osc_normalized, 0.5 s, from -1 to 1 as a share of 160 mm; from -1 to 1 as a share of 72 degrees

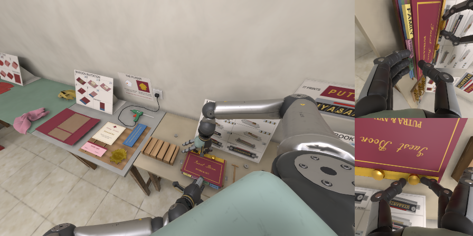R 396 -321 83, 0 0 -100, 57 82 0, 30, tips 0 -26 145, 23 101 130, 0 22 147, -23 103 129. L 258 -231 67, 37 -72 -58, 26 -52 81, 16, tips 0 18 144, 23 -16 147, 0 -16 147, -23 -16 146. Base. Head -26 46. Camera 126 -38 756, 62 -30 -72, -44 -90 0

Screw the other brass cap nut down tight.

[0.000, 0.000, 0.003, -0.005, 0.001, 0.805, 0.55, 0.000, 0.023, -0.003, 0.000, 0.000, 0.000, 0.000, 0.000, 0.000, 0.000, 0.000, 0.000, 0.000, 0.000, 0.000, 0.000, 0.000, 0.000, 0.74, 0.000, 0.000, 0.000, 0.000, 0.000, 0.000, 0.000, 0.000, 0.000, 0.000, 0.000, 0.000, 0.000, 0.000, 0.000, 0.000, 0.000]
